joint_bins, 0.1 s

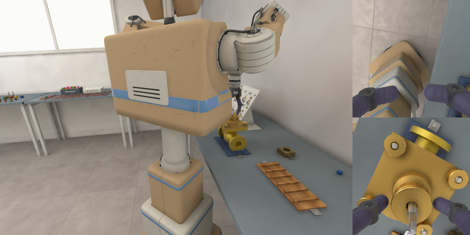R joints 116 -2 -132 96 -45 21 -153, 381 -92 186, 0 0 -100, 94 -33 0, 51, tips 0 -34 146, 0 33 146. L joints 132 35 -117 123 -71 28 -38, 327 251 317, 0 0 -100, 84 -54 0, 25, tips 0 21 130, 0 -20 131. Torso joints 637. Base. Camera -495 -432 504, 72 60 -34, 63 -78 -5

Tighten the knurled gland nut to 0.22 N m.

128 128 128 128 128 128 128 104 128 128 128 128 128 128 128 128 128 128 128 128 128 51 128 128 128 128 128 128 128 128 128 128
